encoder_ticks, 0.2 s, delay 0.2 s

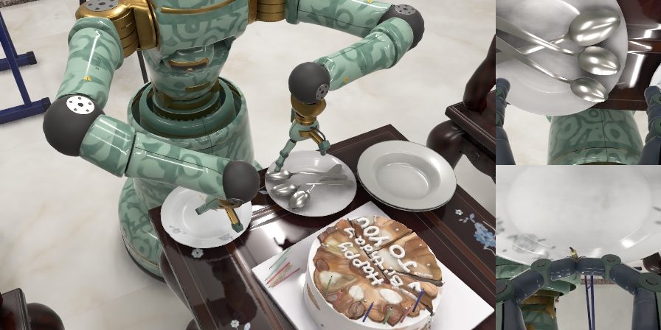R joints 113 30 -114 96 -64 87 -40, 386 -97 46, -54 -9 -84, 17 -99 0, 0, tips 0 -6 85, 0 4 85. L joints 108 41 -90 121 87 -90 170, 404 82 105, 0 0 -100, 0 -100 0, 83, tips 0 50 96, 0 -49 97. Torso joints 32. Camera 944 -296 728, -64 32 -70, 45 90 0
3332,2385,752,3136,1325,3041,1590,0,0,-6,85,0,4,85,3277,2511,1027,3422,3042,1027,3983,83,0,50,96,0,-49,97,32

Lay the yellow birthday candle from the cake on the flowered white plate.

3298,2374,742,3113,1301,3019,1579,0,0,-2,82,0,-2,81,3277,2511,1027,3422,3042,1027,3983,83,0,50,96,0,-49,97,32
